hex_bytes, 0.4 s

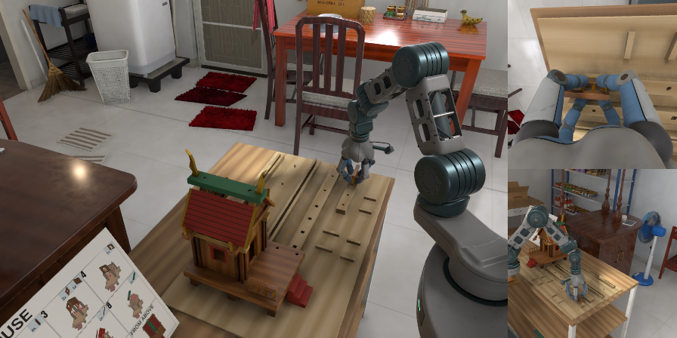R 328 817 1137, 5 99 11, -94 8 -33, 28, tips 0 -23 157, 23 0 158, 0 24 157, -24 0 157. Base. Camera 870, -1 57 82, 100 2 0

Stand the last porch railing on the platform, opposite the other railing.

800800800800800800E9C8008638017A78008018007B4801848800801800800800
